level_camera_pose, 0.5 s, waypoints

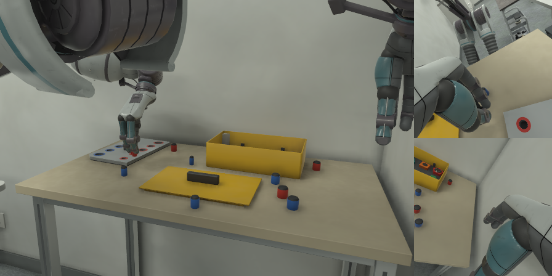R 309 114 544, 0 100 0, 58 0 81, 119, tips 21 -14 152, 30 130 154, 6 130 155. L -223 282 985, 0 100 0, 18 0 98, 3, tips 22 -46 152, 30 -66 154, 6 -72 155. Base. Camera 351, 0 25 97, 100 -2 0
R577529386500600500558500581119t500500500i500500500m500500500 L444570496500600500518500598003t500500500i500500500m500500500 B500500500

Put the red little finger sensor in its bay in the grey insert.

L433570510500600501514499599000t499493498i499503499m501504498
